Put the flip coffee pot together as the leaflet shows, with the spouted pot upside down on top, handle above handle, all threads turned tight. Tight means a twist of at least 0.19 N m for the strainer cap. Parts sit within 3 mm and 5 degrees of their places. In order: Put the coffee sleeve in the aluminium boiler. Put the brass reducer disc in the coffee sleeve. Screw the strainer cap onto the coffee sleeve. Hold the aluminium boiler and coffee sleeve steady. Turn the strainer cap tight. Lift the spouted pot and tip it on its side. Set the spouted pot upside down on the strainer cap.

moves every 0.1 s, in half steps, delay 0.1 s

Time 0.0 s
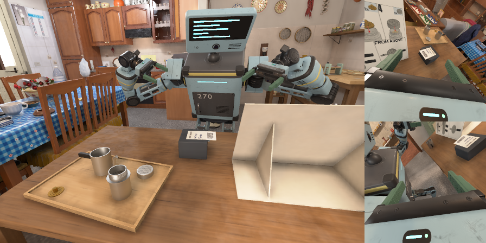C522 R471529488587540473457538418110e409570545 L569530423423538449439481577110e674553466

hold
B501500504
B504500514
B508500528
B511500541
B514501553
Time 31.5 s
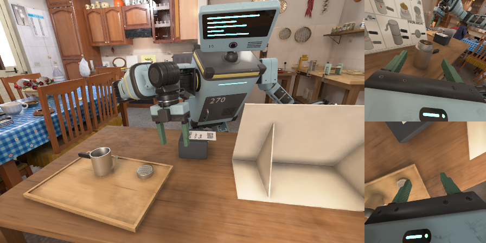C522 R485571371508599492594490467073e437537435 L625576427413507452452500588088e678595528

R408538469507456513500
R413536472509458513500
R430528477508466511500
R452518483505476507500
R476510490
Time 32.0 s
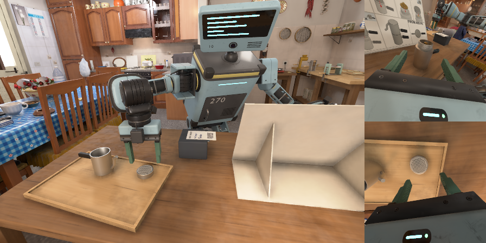C522 R465580364500600501600500499073e437539434 L625576427413507452452500588088e678595528

R493502497500496502500
hold
R502500500498500500500
hold
hold
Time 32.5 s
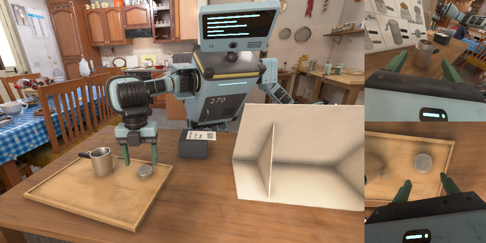C522 R464580364499600500600501501073e437539434 L625576427413507452452500588088e678595528

R501512514 L482506489
R501524528 L465510476
R498532533500500498500 L456508474
R499532529 L459506475
R500530520 L461504477
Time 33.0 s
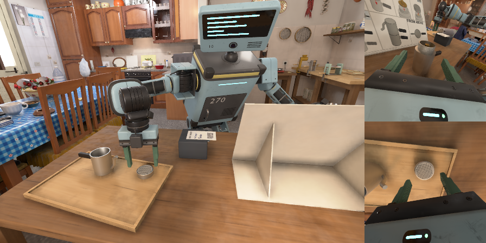C522 R464586370500600500600500501073e433541440 L616578421412507452452500588088e676598521

R500528510 L463502479
R501526504 L466502482
R500522500500500500460 L471500485500500500460
R500514500500500500460 L482500491500500500460
R500506500500500500460 L493500497500500500460
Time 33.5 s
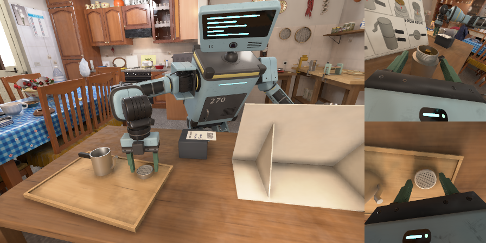C522 R464592371500600500600500501056e432542441 L608578417412507452452500588068e673599515

R500502500500500500460 L498500500500500500460
R500502500500500500490 L500500500500500500490
R500502500500500500490 L500500500500500500490
R500502500500500500490 L500500500500500500490
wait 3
R502478502
R511456504498500498500
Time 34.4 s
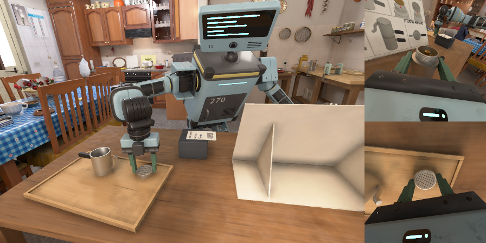C522 R464591371500600500600500501055e432542441 L608578417412507452452500588063e673599515

R534446510493500495500
R561452519490500492500e493484507
R580456525486500489500
R593460529483500485500
R598462530482500483500
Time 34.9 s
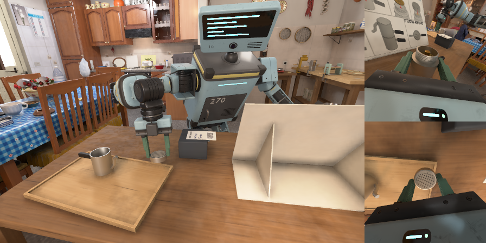C522 R481578377509599488600492502055e430539443 L608578417412507452452500588063e673600515

R598464530484500483500
R598464530485498485500
R599466530485496487500
R599470530486492491500e523492471
R599476530489488496500e531490461
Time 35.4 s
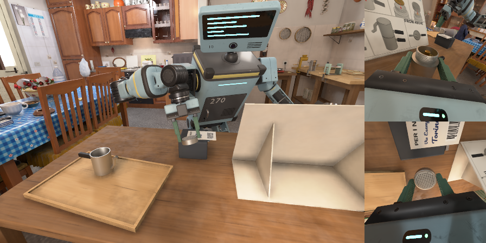C522 R508569386521594475598480507055e433538439 L608578417412507452452500588063e673600515

R601482527492482502500e550490445
R603488525497478505500e565492436
R603494525500474510500e573488435
R603498525501470514500e585486435
R603500525501468514500
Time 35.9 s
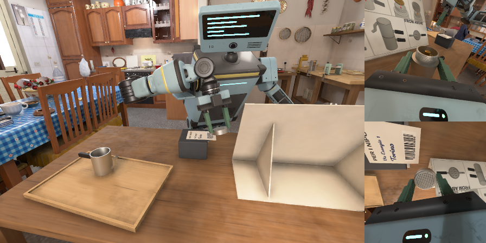C522 R535566393520595477595487528055e452535423 L608578417412507452452500588063e673599515

R603500525503468514500
R600498523503468514500
R600500523503468514500
R603500525502468512500
R603498525504468511500
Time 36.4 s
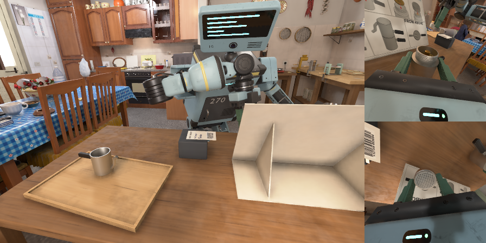C522 R563566400514598484583497556055e481532411 L608578417412507452452500588063e673600515

R601498525504468511500
R601500525504468509500
R603500525504468509500
R602498523506468509500
R603498525506466509500
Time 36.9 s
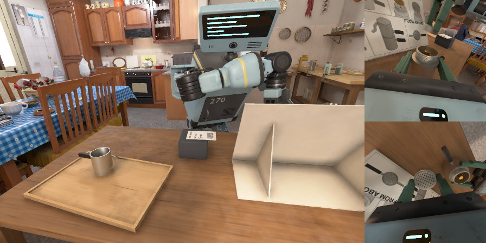C522 R591565408507599492562502578055e512529411 L608578417412507452452500588063e673600515

R601498525505468507500
R596498524505468507500
R590500521505470507500
R572500516505476505500
R549500511502486502500
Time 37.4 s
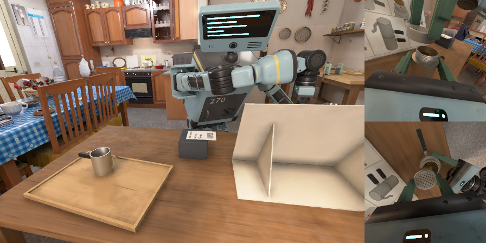C522 R615565415500600499538501593055e540526422 L608578417412507452452500588063e673600515

R521498504500494500500
hold
R500500498
hold
R498500500
R482500510
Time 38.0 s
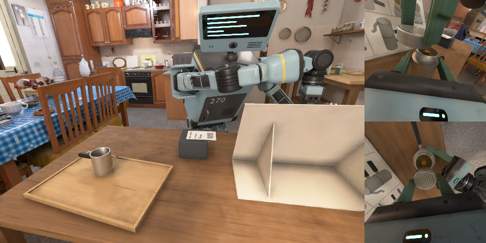C522 R618565415500600499535501594055e543526424 L608578417412507452452500588063e673600515

R465504519502498500500
R465510517
R476516513
R487520507
R496524503
